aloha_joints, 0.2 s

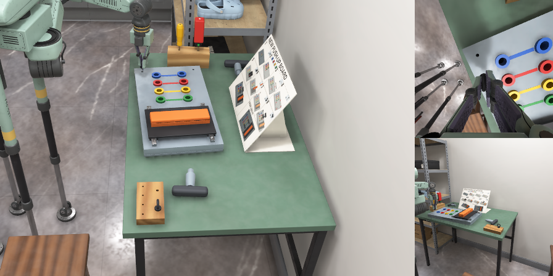R joints -111 109 82 121 69 87 -98, 498 293 117, 0 0 -100, 100 -4 0, 7. Torso joints 606. Base. Camera 993 -1410 1197, -9 76 -64, 98 17 6
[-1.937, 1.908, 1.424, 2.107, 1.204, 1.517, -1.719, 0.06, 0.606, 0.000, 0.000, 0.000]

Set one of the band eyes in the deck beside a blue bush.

[-1.970, 1.920, 1.481, 2.075, 1.219, 1.476, -1.908, 0.00, 0.606, 0.000, 0.000, 0.000]
